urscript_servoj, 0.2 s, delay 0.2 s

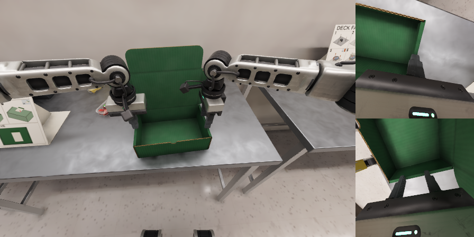R joints 84 30 -93 93 -95 85 -33, 459 -105 96, 0 0 -100, 99 11 0, 50. L joints 87 40 -98 104 -94 81 -110, 432 153 96, 1 0 -100, -11 99 -1, 0. Torso joints 428. Base. Head 0 48. Camera 116 0 480, 67 0 -74, 0 -100 0
servoj([1.4647, 0.5210, -1.6176, 1.6248, -1.6646, 1.4750, -0.5685]) # right
rq_move(140) # right
servoj([1.5243, 0.7063, -1.7038, 1.8093, -1.6455, 1.4152, -1.9171]) # left
rq_move(255) # left
set_torso([0.428])
set_base([0.000, 0.000, 0.0000])
set_head([-0.0009, 0.8394])

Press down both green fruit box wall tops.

servoj([1.5159, 0.5479, -1.5876, 1.6767, -1.6208, 1.5323, -0.5487]) # right
rq_move(139) # right
servoj([1.5590, 0.7466, -1.6733, 1.8551, -1.6008, 1.4547, -1.8249]) # left
rq_move(215) # left
